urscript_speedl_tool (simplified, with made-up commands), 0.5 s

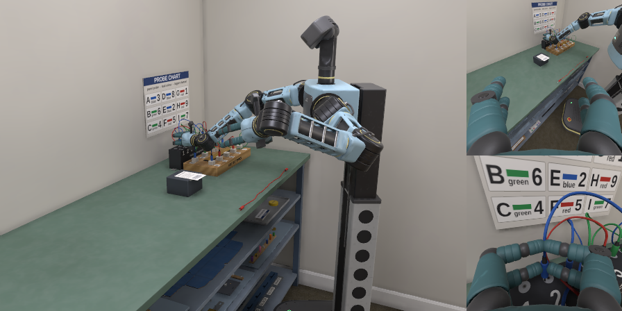R -284 532 2146, -70 5 71, 71 1 70, 0, tips 19 -5 107, 19 6 107, -19 11 107, -19 -10 108. L 33 293 1182, -30 40 86, 94 0 33, 112, tips 19 66 131, 19 -66 131, -19 -66 131, -19 66 131. Base. Camera 685, 0 28 96, 100 0 0

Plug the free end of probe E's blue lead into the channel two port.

right: speedl(in_tool([-0.002, 0.007, 0.010, 0.00, 0.00, 0.00]), a=5)
right: rq_move(255)
right: set_thumb([0.000, 0.000, 0.000])
right: set_index([0.000, 0.000, 0.000])
right: set_middle([0.000, 0.000, 0.000])
right: set_ring([0.000, 0.000, 0.000])
left: speedl(in_tool([0.000, 0.000, 0.000, 0.00, 0.00, 0.00]), a=5)
left: rq_move(0)
left: set_thumb([0.000, 0.000, 0.000])
left: set_index([0.000, 0.000, 0.000])
left: set_middle([0.000, 0.000, 0.000])
left: set_ring([0.000, 0.000, 0.000])
set_base([0.000, 0.000, 0.000])
